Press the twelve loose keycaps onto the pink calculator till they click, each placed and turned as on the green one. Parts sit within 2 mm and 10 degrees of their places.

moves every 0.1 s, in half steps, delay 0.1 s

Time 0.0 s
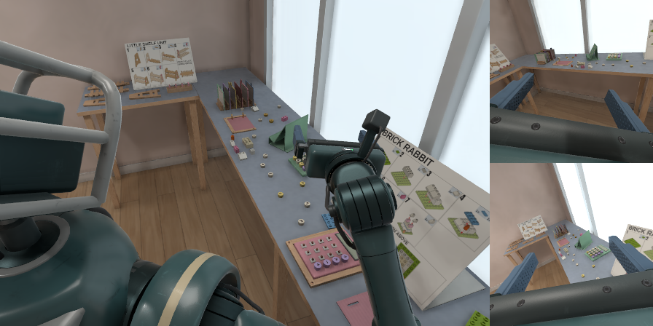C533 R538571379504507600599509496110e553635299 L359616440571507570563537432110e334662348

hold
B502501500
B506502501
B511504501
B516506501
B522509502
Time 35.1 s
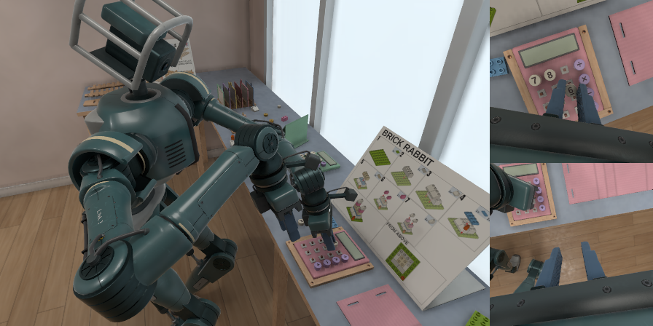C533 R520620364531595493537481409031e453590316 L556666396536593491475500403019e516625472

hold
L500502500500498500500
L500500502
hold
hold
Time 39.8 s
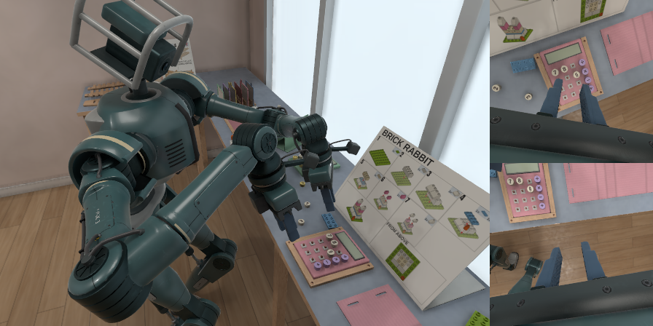C533 R520620364530595493538481409031e453590316 L552628408531594485474493404031e523609483

Re500498500 L484392541496502506500e516388549
L484396537498502506500e506392544
L486406535498500504500e498404536
L491432524498500504500e493436528
L495460514e493460516
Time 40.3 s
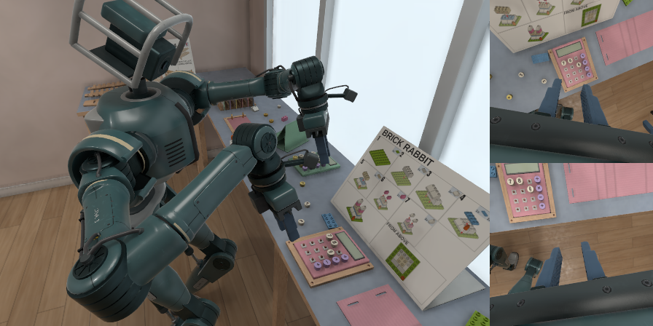C533 R520620364530595493538481409031e453590316 L549604417526595482473490404031e525583494

L498480506
hold
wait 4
L500502500
hold
hold
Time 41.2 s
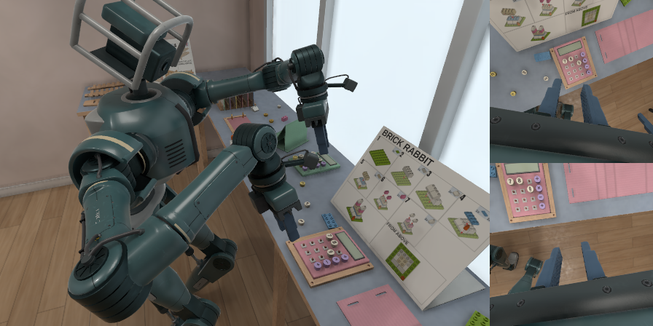C533 R520620364530595493538481409031e453590316 L548603417526595483473490404031e524581495

hold
B500501501
B500504505
L500500500 B499509511
B498514517
B498518522
B497522526
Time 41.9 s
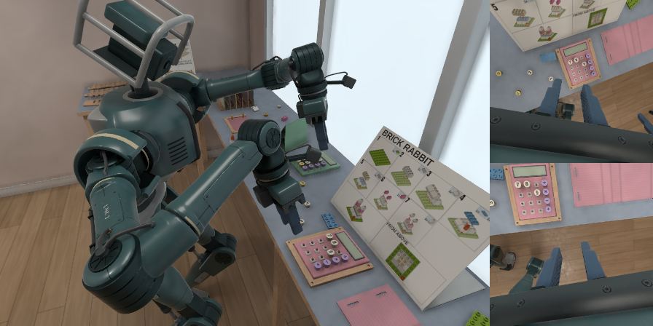C533 R523620372531595494541481411031e460590323 L550603427527595484477490403031e522581505

B496526530
B496529534
B496531538
B495533541
B495535542
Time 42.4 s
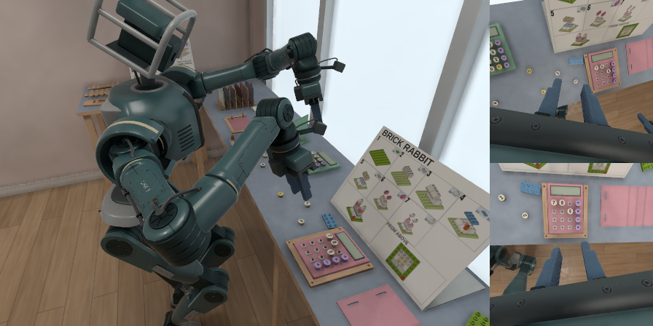C533 R534620405531595499554481418031e477590346 L552603463529595488492490401031e514581535

B495536543
B495536544
B495536544
B495535542
B495534540
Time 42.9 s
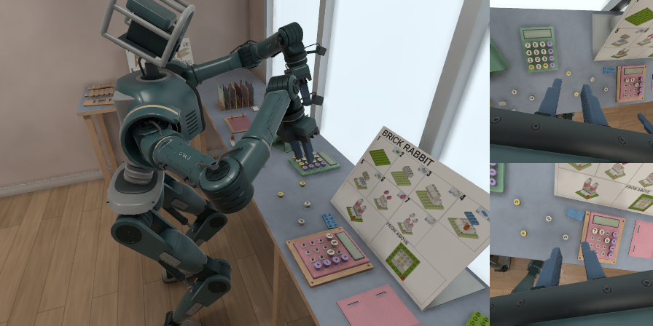C533 R540620444531595504567481428031e494590376 L548603504531595493508490401031e498581569

R500500500 B495532538
B496529535
B497525531
B497522527
B498519522
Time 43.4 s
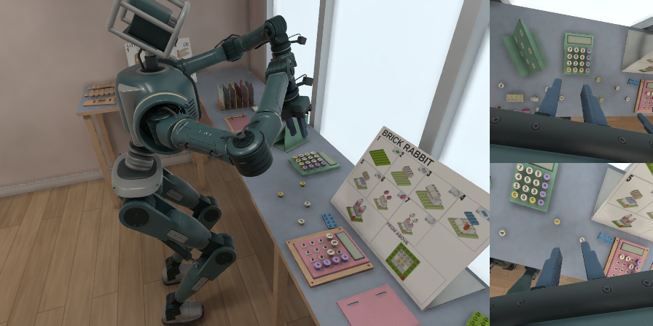C533 R540620473530595508575481436031e503590402 L541603533531595496520490403031e483581593

B498514517
B499509512
L502500498500500500500 B499505506
hold
L500500500
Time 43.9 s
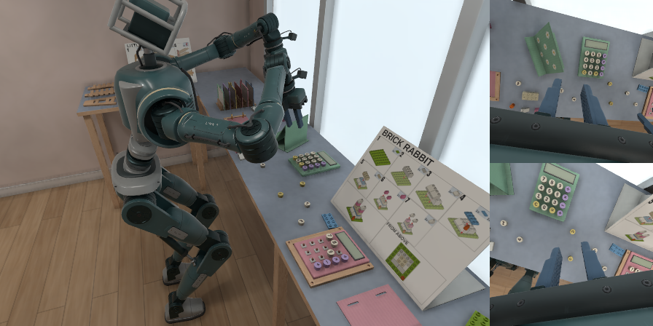C533 R539620484530595509578481440031e505590409 L537603545531595498525489404031e477581600

hold
hold
hold
R495508514 L496500508
R488516535502500500500 L493500518
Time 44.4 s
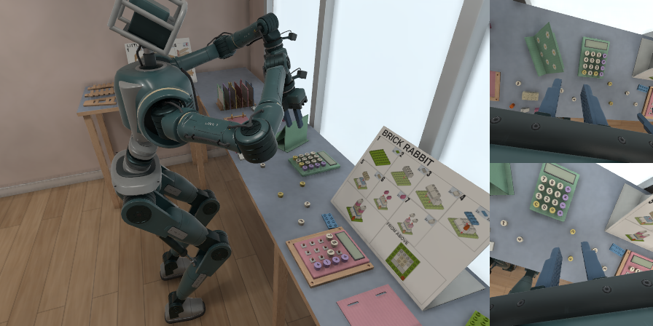C533 R538620485530595509578481440031e505590410 L537603545531595498525490404031e477581600

R477528561502498502500 L488500537502500500500
R470540581504496502500 L484500549504500498500e476494541
R466546594506496502500 L479502561504500498500e464486554
R464548598506496504500 L475502571504498500500e460492556
R462548600506496504500 L473500575506498500500
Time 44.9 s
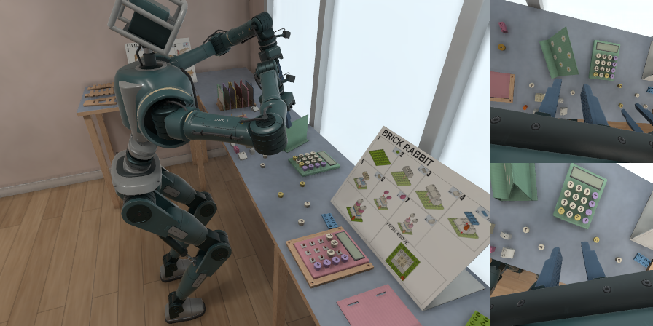C533 R528633510527595514580486442031e515593425 L531603562532595501526493404031e469580612

R462548600506496504500 L473500575506500500500
R462546598508496504500 L473500573504500498500
R462548598508496502500 L475502571504500498500
R464548598508496502500 L479502561504498500500
R464546598508496504500e508522590 L482500549504498500500
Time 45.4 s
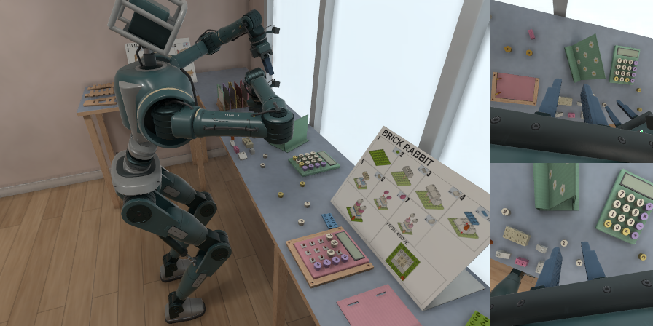C533 R517646537523595522583493444031e521600449 L523604580533594505526496404031e457582625

R462546598506496504500e504522586 L487500533
R462546598506496502500e498526586 L493500520
R464550598508496502500
R466550596508496502500
R468556586506496502500
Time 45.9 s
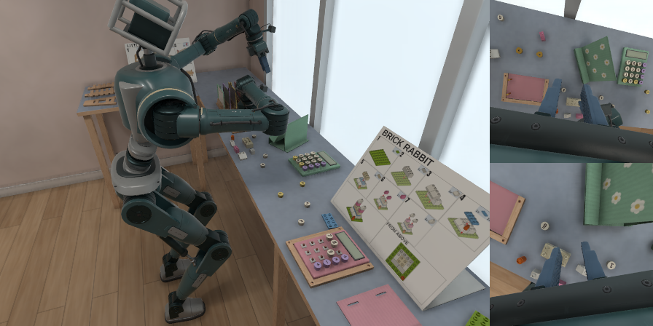C533 R508658561520594527584497446031e519608474 L522603584533594506526497403031e454583628

R473560569506498502500
R486552541
R497538516502498500500
R500520504
hold
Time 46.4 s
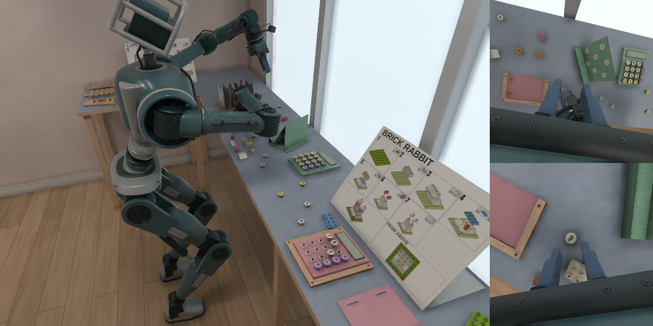C533 R503670572519593530585500448031e515615483 L522603584533594506526497404031e454583627

hold
hold
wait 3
R502500498
hold
hold
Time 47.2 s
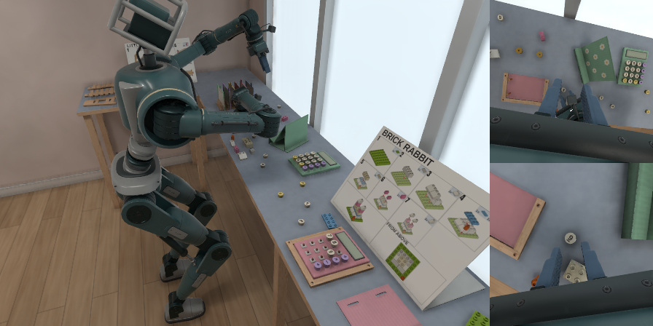C533 R504670571519593530585500448031e515615482 L522603584533594506526497404031e454583627

hold
R504506508
R509514516
R511524520
R513528519
R509522514
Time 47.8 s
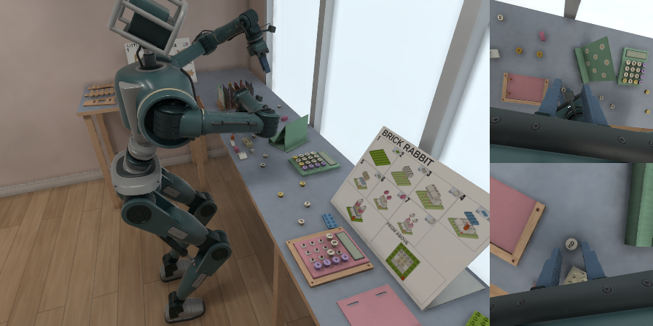C533 R505674575519593530585500448031e514617486 L522603584533594506526497404031e454583627

R504514508
hold
hold
hold
R500500500500500502482
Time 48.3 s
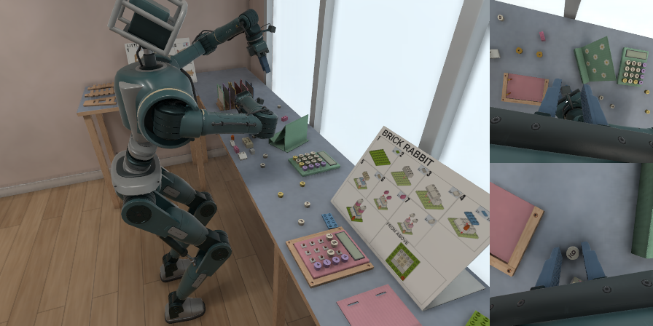C533 R506676576519593530585500448031e513618486 L522603584533594506526497404031e454583627

hold
hold
hold
hold
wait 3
R500480498
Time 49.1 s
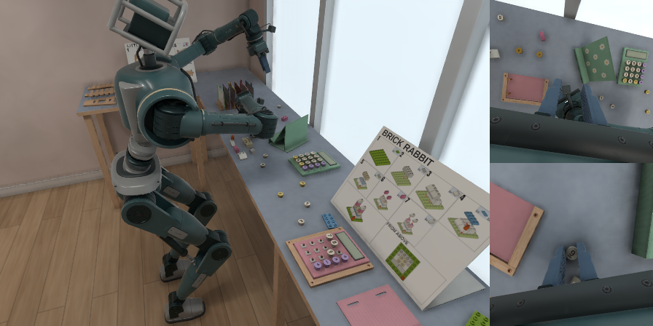C533 R506676576518594530585500448018e513618486 L522603584533594506526497404031e454583627

R502458492
R510442464
R521438431500498500500
R528454407500496500500
R529476391500496500500
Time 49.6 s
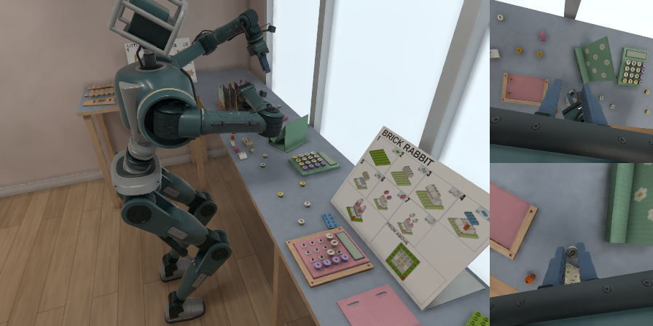C533 R510663563518593531586500449018e519611472 L522603584533594506526497403031e454583627

R533490384500496500500
R533498382e501490376
R533502382498496502500e489490378
R533502382498494500500e479488377
R533504382
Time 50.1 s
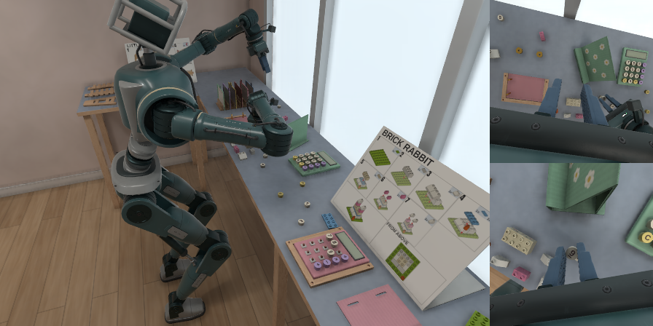C533 R520662531517593532588500453018e518609438 L522604584533594506526497404031e454583628

R533502382500496500500
R533500384 L500498500
R533500384498496500500
R533502384498496500500
R533502382500496500500
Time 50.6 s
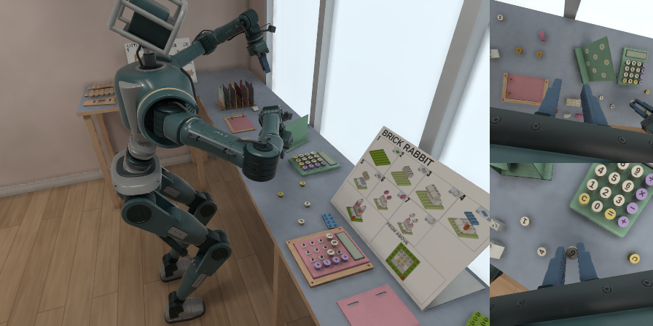C533 R530662498516593532590500456018e503606408 L522603584533594506526497403031e454583628

R533500382500496500500
R533500382500496500500
R533500384498494500500
R533502384498494500500
R535500384500496500500
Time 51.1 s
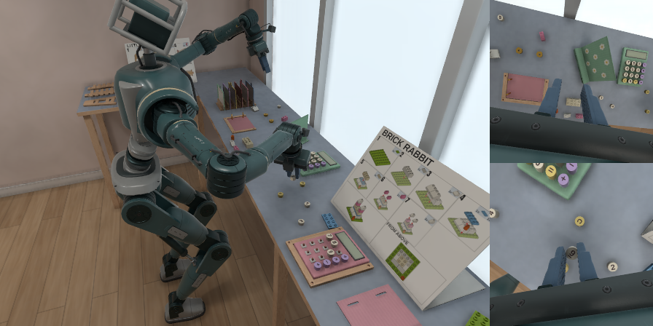C533 R541662463514593533592500460018e484602391 L522603584533594506526497404031e454583628

R533500384500496500500
R533500384500496500500
R533502382500496500500
R533502382498496500500
R533500384498496498500
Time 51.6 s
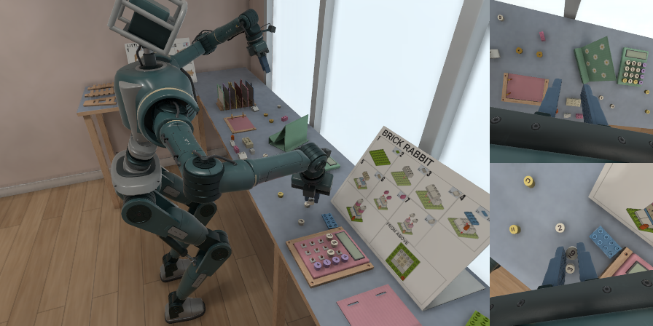C533 R551662430512593534593501463018e475599386 L522603584533594506526497404031e454583628

R533500384498496498500
R533502384500496500500
R531506391500496500500
R528512401498496498500
R519520431e527504513 Le498500500
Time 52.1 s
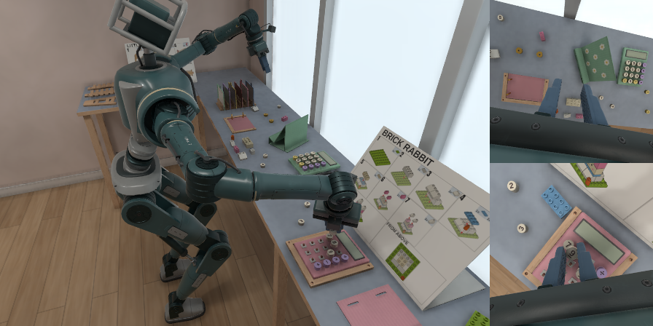C533 R559663403512593534594500467018e478601387 L522603584533594506526497404031e454583628

R510524466
R505514488
hold
hold
hold
R500510502
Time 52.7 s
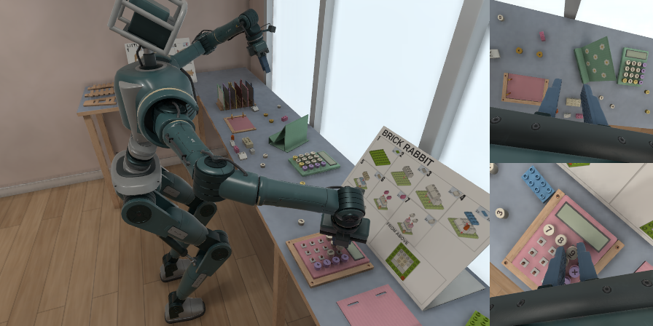C533 R561667399512593534594500467018e480601388 L522603584533594506526497404031e454583628

R502520502500498500500
R502520502
R500514500
R500508500
R500506500500500500510
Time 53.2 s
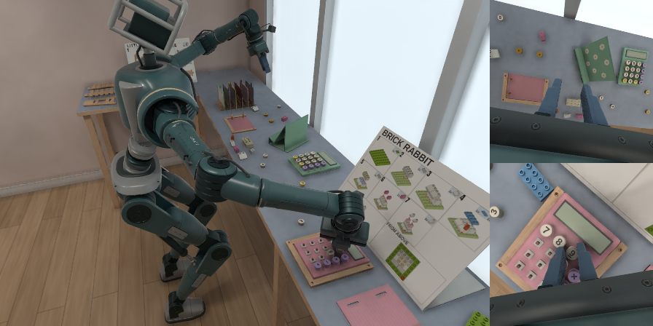C533 R561671399512593534595500468018e482602389 L522603584533594506526497404031e454583628

R500502500500500500506
hold
hold
R500500500
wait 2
R500496500
R500492500
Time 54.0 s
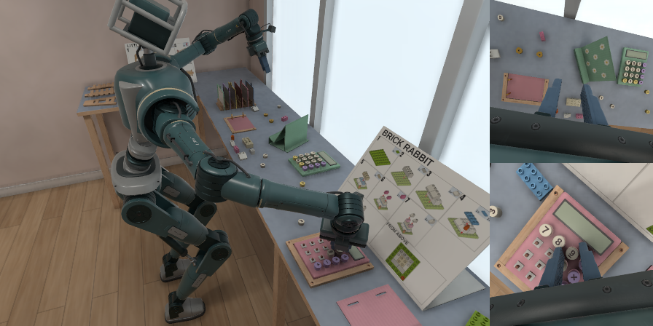C533 R561671399512593534595500468024e482602389 L522603584533594506526497404031e454583628

R500492502
R500494504
hold
hold
R500500500500500500476
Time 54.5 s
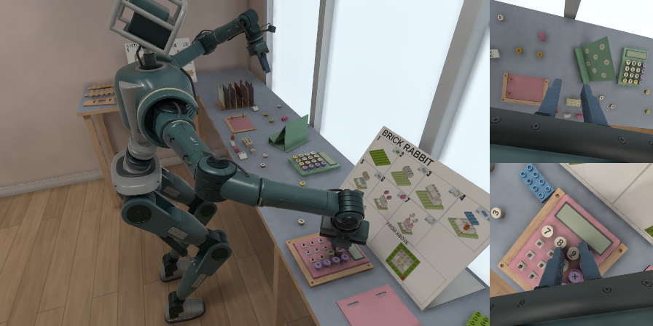C533 R561670400512593534595500468024e481602389 L522603584533594506526497404031e454583628

hold
hold
hold
hold
hold
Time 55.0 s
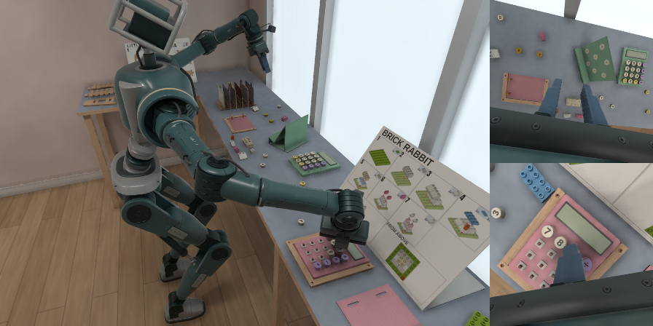C533 R561670400512593534595500468000e481602389 L522603584533594506526497404031e454583628

R502502500
R502508500
R500516500
R496520500
R494528500500500502500
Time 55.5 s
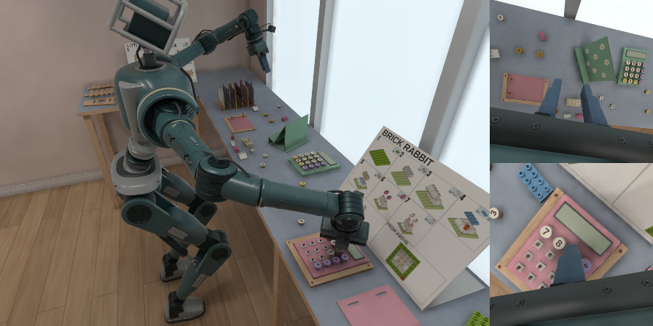C533 R561671400513593534595499467000e482602389 L522603584534594506526497404031e454583628

R494534500
R492536500
R492538500
hold
hold
R496502504498500506500 L511512512502498502500
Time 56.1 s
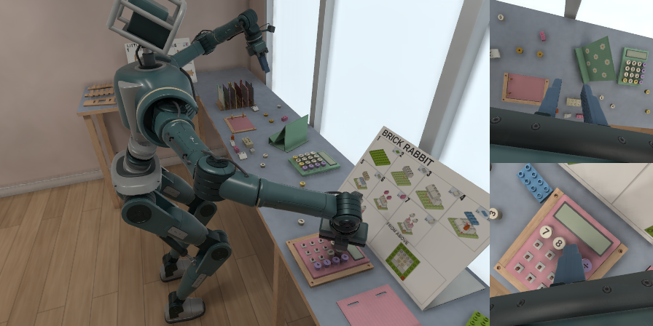C533 R561671400514593535594498467000e481602389 L521603584534594506526496404031e454583628

R497472512496504508500 L515526529502494502500
R494458546496518506500 L518546555502486500500
R486466583496532506531 L522562579502482498500
R481486603494542506500 L528572589504478498500
R479498609494546506500 L532576593504476498500
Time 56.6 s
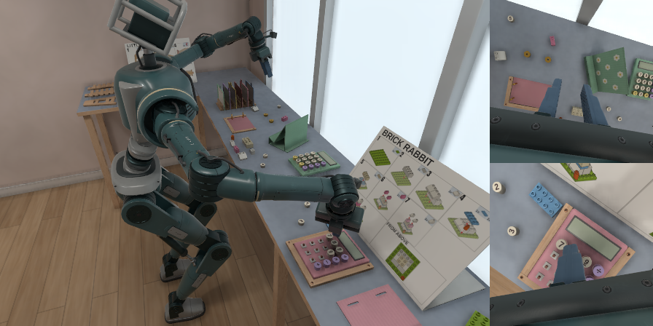C533 R558664412514595529587502451003e476600386 L526615598532594511537498407031e449590632

R479500611494550506500 L530574593504476498500
R479500613496554506500 L528576593506474498500
R479502613496556504500 L530576593506474496500
R477502611496558502500 L530576593504474496500
R477500611498558500500e555508532 L528574593504474496500
